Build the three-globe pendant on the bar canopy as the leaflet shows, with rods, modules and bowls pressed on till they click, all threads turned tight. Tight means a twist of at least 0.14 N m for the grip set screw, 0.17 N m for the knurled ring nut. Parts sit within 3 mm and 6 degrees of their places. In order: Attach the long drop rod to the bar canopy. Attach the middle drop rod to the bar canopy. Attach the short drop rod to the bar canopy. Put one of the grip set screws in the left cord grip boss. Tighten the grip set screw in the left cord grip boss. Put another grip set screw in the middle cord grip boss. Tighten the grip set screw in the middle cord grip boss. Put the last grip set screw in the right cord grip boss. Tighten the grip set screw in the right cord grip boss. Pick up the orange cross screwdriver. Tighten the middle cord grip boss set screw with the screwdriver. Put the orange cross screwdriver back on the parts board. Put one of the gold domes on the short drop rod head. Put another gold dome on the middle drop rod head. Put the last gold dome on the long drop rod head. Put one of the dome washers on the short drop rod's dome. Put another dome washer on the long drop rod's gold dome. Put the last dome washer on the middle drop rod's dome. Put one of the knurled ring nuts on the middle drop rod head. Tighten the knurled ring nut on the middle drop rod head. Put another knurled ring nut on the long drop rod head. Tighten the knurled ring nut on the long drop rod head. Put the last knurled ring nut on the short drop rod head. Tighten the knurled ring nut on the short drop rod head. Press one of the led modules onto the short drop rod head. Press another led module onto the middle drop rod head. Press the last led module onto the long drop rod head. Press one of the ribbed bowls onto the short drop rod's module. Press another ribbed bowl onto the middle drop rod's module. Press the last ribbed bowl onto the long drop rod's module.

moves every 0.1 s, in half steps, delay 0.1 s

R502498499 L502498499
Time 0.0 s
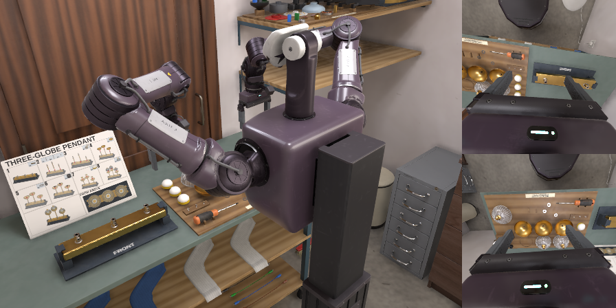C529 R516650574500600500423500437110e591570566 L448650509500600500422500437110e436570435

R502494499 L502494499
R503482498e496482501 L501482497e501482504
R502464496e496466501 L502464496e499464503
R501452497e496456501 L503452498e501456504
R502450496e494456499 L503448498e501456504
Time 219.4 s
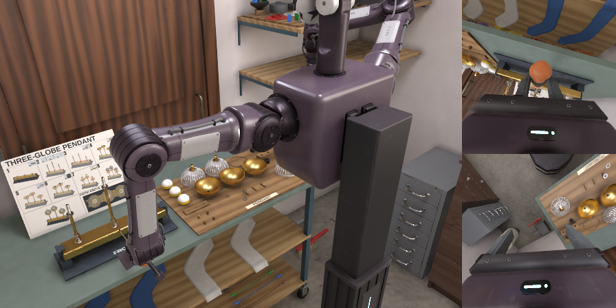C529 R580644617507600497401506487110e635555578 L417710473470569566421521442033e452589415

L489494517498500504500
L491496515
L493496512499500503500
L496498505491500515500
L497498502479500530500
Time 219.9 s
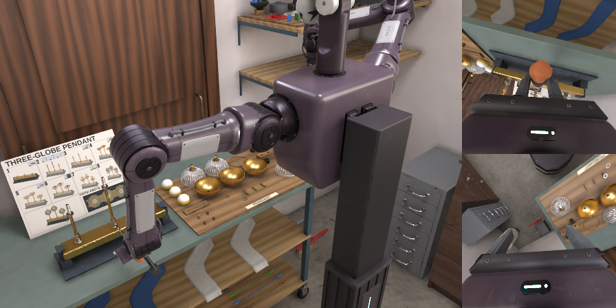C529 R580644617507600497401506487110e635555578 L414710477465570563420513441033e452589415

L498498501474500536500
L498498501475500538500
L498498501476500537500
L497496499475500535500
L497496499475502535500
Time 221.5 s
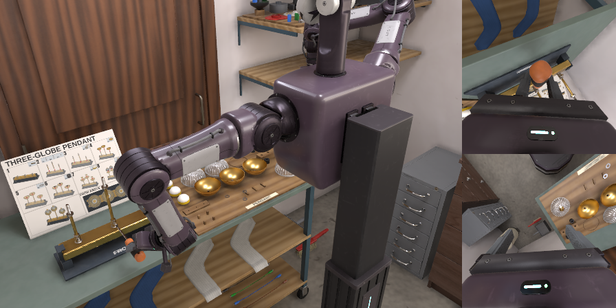C529 R580644617507600497401506487110e635555578 L414710476427559534432446450033e451602415

L496496505491502515500
hold
hold
L498498504501500502500
hold
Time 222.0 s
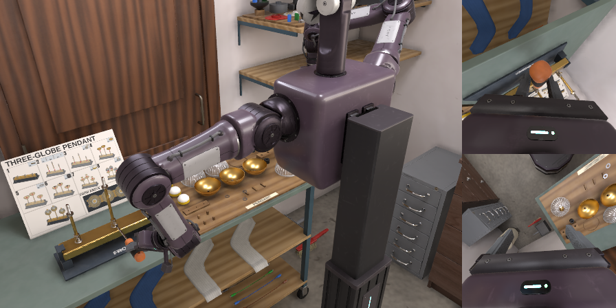C529 R580644617507600497401506487110e635555578 L414709476424556531436439453033e451606415

hold
hold
L496496505495502508500
L496496505492502513500
L499498506495500510500
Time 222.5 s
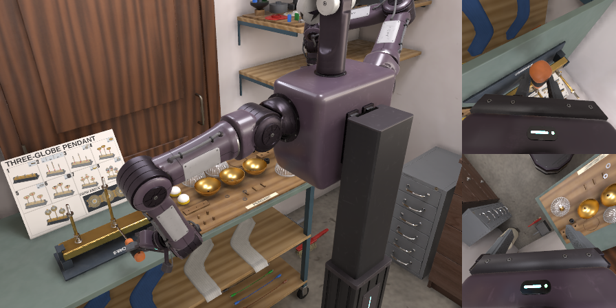C529 R580644617507600497401506487110e635555578 L413709476421554530438435455033e451607416

hold
hold
hold
L503496498505502497500
L507498493511502488500
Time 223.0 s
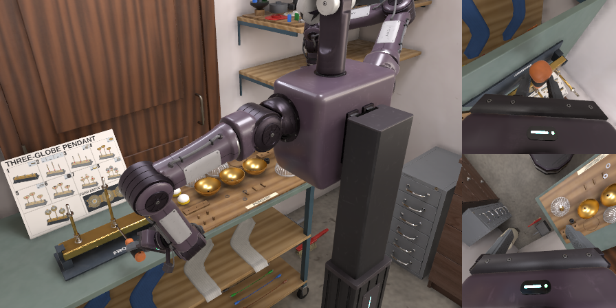C529 R580644617507600497401506487110e635555578 L414709476420553529440434455033e451609416

L506500494524502470500
L507500496536502453500
L508500497541500442500
L506500498543500438500
L504498499543500438500
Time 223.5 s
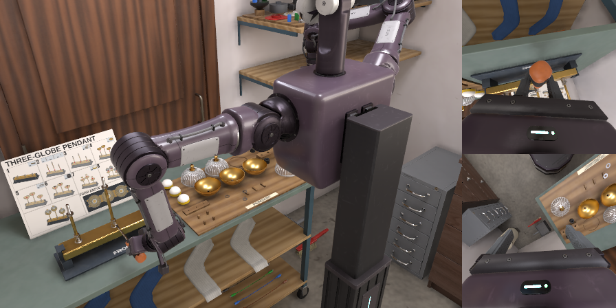C529 R580644617507600497401506487110e635555578 L415710476444568547422476442033e451594415

L504496499543502438500
L504496499546502439500
L504498502546500439500
L504498502544500440500
L504494502544500440500
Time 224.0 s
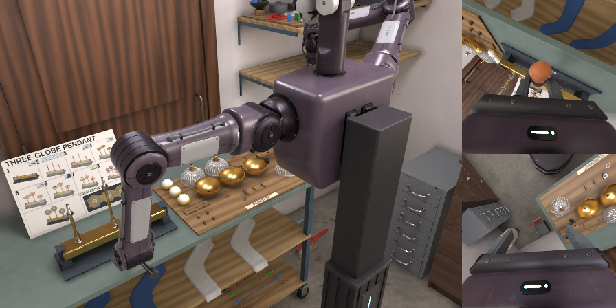C529 R580644617507600497401506487110e635555578 L415710477485562577429547448033e451593415

L504494499543500441500
L503494501538500449500
L504496502524500470500
L502498506508500490500
L497496509
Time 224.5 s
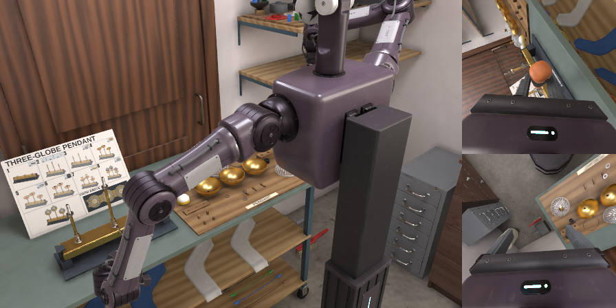C529 R580644617507600497401506487110e635555578 L415709477507537593457585469033e453618417

L497496509499500503500
L497498507493500514500
L497498507483500525500
L497498507478498531500
L497498507477498534500
